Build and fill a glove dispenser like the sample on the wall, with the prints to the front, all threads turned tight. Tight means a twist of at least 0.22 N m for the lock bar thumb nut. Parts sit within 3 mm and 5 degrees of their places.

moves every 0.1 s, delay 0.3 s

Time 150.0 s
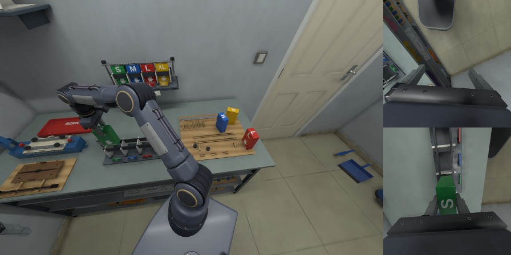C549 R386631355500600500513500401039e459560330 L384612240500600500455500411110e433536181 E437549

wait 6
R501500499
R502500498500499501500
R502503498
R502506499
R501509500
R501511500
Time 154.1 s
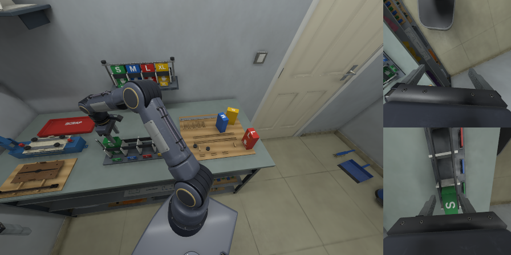C549 R399645359499600500504500400062e470555333 L384612239500600500455500411110e433536181 E437549

R553499516500512499500
R552499514500512499500
R553499515500512500500
R553498515500512500500
R552498514500512499500
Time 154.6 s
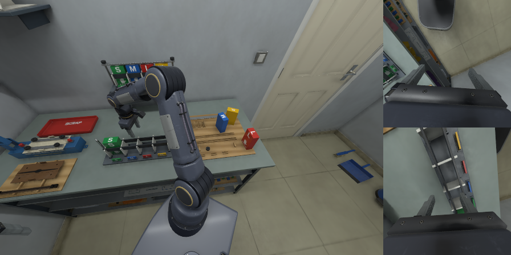C549 R426644367500600500482500402062e488547331 L384612240500600500455500411110e433536181 E437549

R553499514500512499500
R551499515500512500500
R551498515500512500500
R552498515500512500500
R552499514500512500500
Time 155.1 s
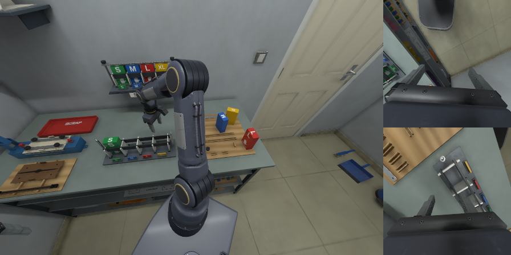C549 R455643375500600500459500409062e502542327 L384612240500600500455500411110e432536181 E437549

R552499514500511500500
R553499515500512499500
R551499514500512499500
R551499514500512500500
R553499515500512500500
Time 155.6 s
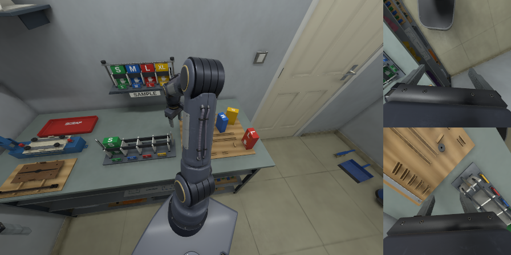C549 R484643384499600500440500420062e509541324 L383612240500600500455500411110e432536181 E437549

R552499515500512500500
R552499514500512500500
R551499513500511499500
R553499514501512499500
R551499514501512500500
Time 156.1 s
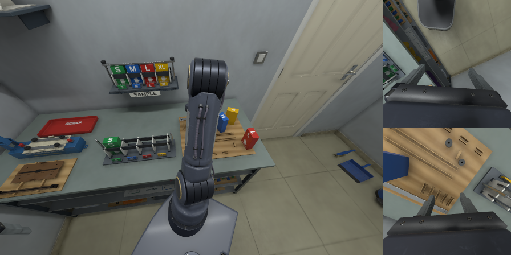C549 R511643392499600500423499436062e511543327 L383612240500600500455500411110e432536181 E437549

R553499515500512500500
R550500514500511500500
R545502512500510500500
R537503509500509500500
R525504506501506499500
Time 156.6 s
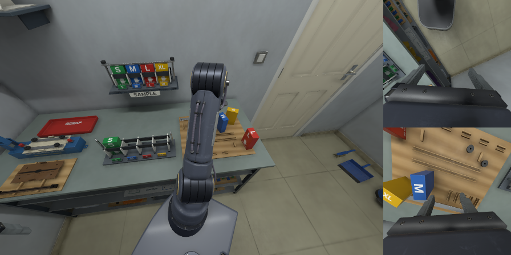C549 R540643401500600500411500455062e515550337 L383612240500600500455500411110e432536181 E437549

R514503503501503499500
R507502501
hold
hold
hold
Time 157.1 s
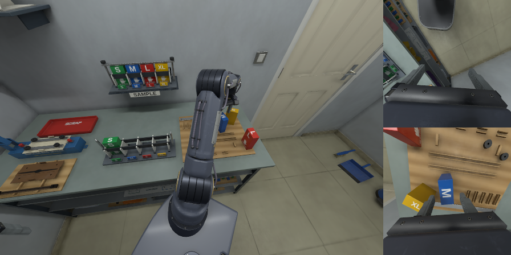C549 R554645405500600500406500466062e518556343 L383612240500600500455500411110e432536181 E437549

hold
R500499498
R499499498
hold
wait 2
R500502498
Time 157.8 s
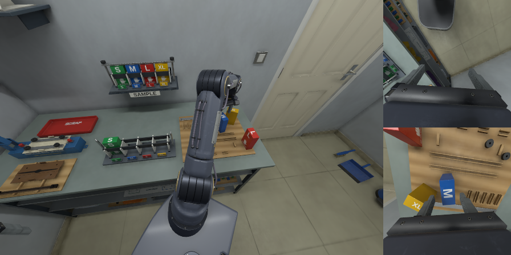C549 R554645405500600500406500466062e518556343 L383612240500600500455500411110e432536181 E437549

R500506497
R500513497
R499518498500500500497
R499519498500501500496
R499517498
R500513498
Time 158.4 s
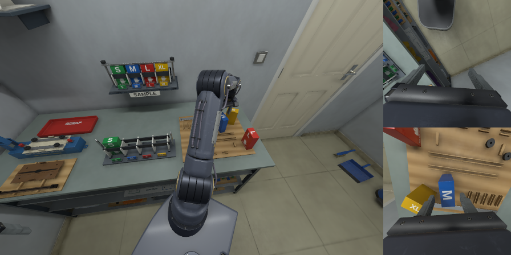C549 R554650405500600500406500465062e519558344 L383612240500600500455500411110e432536181 E437549

R500507499
R500502498500499501497
hold
R501499499500500500497
hold
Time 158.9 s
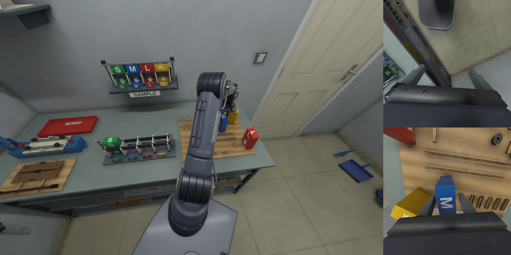C549 R554657404500600500406500466055e519560346 L383612240500600500455500411110e432536181 E437549

R500499499500500500497
hold
R500499498501500500497
hold
R500498499500500500497
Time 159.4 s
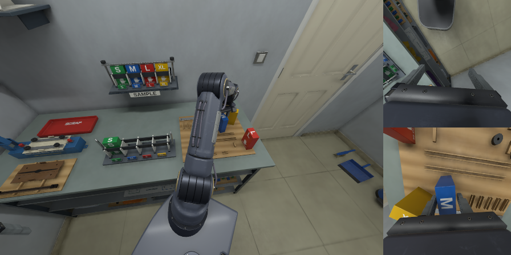C549 R554657404500600500406500466049e519560346 L383612240500600500455500411110e432536181 E437549

hold
R501499499500500500497
hold
R500499498500500500497
hold
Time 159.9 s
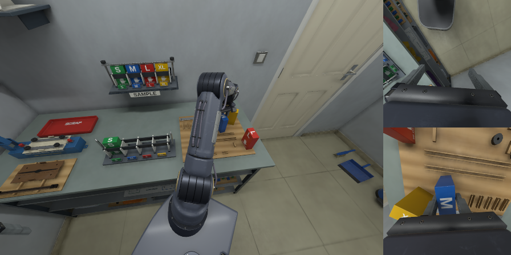C549 R554657405500600500406500466040e519560346 L383612240500600500455500411110e432536181 E437549

R499497499
R499492499500501500500
R494486499500502500500
R485481500500505500500
R474481501500508500500
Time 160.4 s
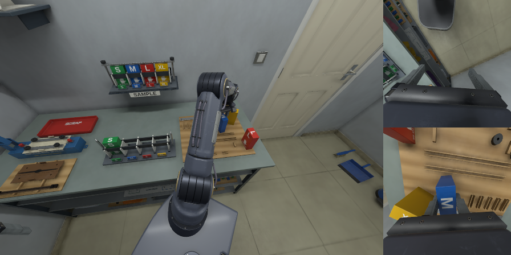C549 R554657404500600500406500466039e519559346 L383612240500600500455500411110e432536181 E437549

R462484502500512500500
R455487502500514500500
R450489501500516500500
R450490500500516500500
R450490498500516500500
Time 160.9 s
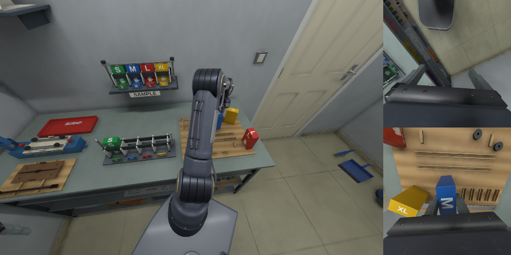C549 R540648406500600500402500481039e512553341 L383612240500600500455500411110e432536181 E437549

R449490496501517501500
R449490494501517501500
R449489493500517500500
R449489492500517500500
R451490491500517500500
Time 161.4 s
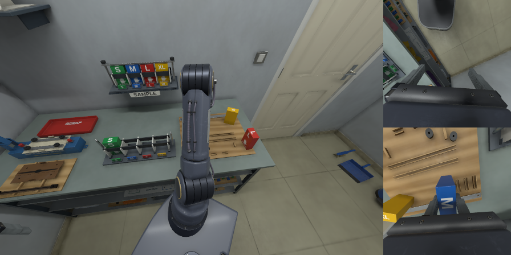C549 R512644405500600500401500511039e503548335 L383612240500600500455500411110e432536181 E437549

R450490488500518501500e490496493
R450491486500518501500e490496493
R451490485500517501500
R451490483500517500500
R452490481500518500500
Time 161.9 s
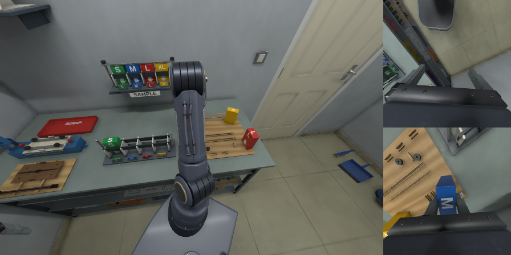C549 R485638401500600500409500542039e497545331 L384612240500600500455500411110e432536181 E437549

R452490479500518501500
R454489478500518501500
R456490478500517500500
R455491476500517500500
R456492474500517500500
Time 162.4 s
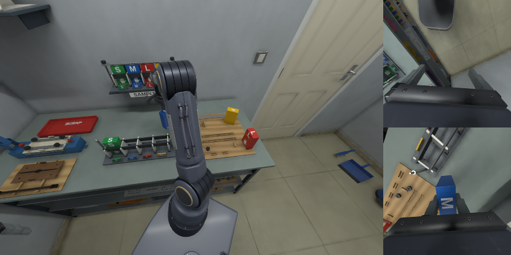C549 R458634391500600500428500569039e489543326 L384612240500600500455500411110e433536181 E437549

R457493472500517500500
R458495471500516501500
R459496470500516501500
R459497467500517500500
R461499467500516500500
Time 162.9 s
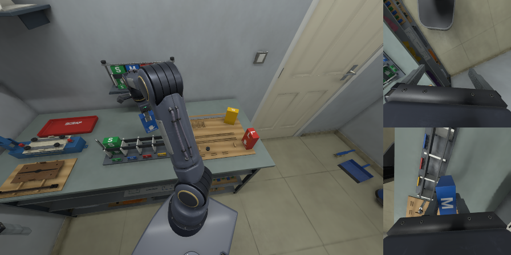C549 R433630378501600500454500589039e479543321 L384612240500600500455500411110e433536181 E437549

R466501470500514501500
R473502475500512501500
R481503483500509500500
R491504491500504500500
R497503496
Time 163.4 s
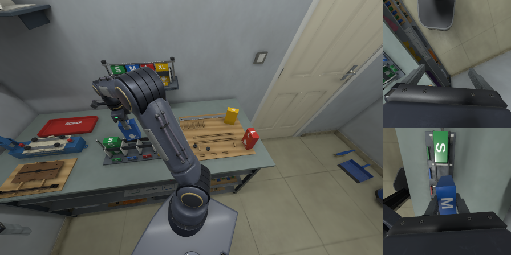C549 R413629361500600500481500598039e469544314 L384612240500600500455500411110e433536181 E437549

hold
hold
hold
R501499500500501500500
hold
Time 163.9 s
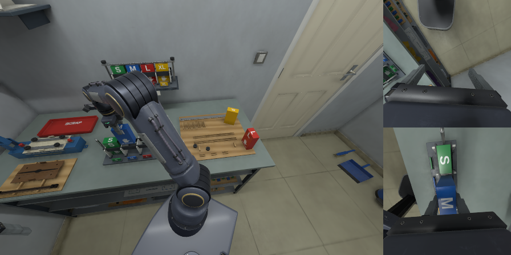C549 R408631358500600500486500599039e467545313 L384612240500600500455500411110e433536181 E437549

hold
hold
R501499499
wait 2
R502502500
R502506500499499500500
R502509499
R501511499500500500500
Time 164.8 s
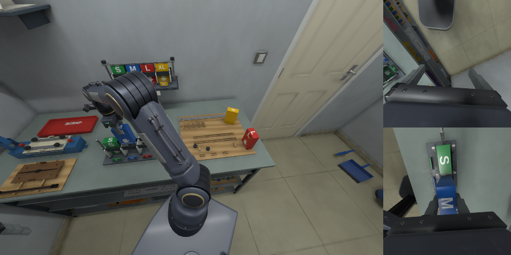C549 R408632358500600500487500599039e467545313 L384612240500600500455500411110e433536181 E437549

R501515499
R501519500
R501525500
R501529499
R501527499
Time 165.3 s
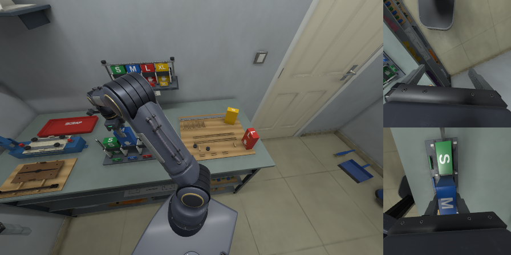C549 R409639358501600500487501599039e464547314 L384612240500600500455500411110e433536181 E437549

R501524499
R501518499
R501511500
R501506500
R501503499
